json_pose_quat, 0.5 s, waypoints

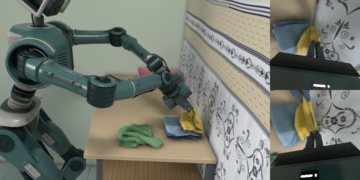R 670 -146 140, 68 24 -69, 72 -3 70, 7. L 669 -39 139, 69 -17 -71, 71 -3 70, 6. Base. Camera 344 -1238 646, 8 93 -37, 100 -6 6
{"right": {"position": [0.670, -0.146, 0.140], "rotation": [0.183, 0.629, 0.671, 0.347], "gripper": 0.007}, "left": {"position": [0.669, -0.039, 0.139], "rotation": [0.317, 0.686, 0.619, 0.213], "gripper": 0.006}, "base": [0.000, 0.000, 0.000]}

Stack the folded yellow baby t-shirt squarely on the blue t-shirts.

{"right": {"position": [0.633, -0.145, 0.106], "rotation": [0.173, 0.610, 0.688, 0.353]}, "left": {"position": [0.625, -0.037, 0.106], "rotation": [0.310, 0.666, 0.640, 0.224], "gripper": 0.007}}
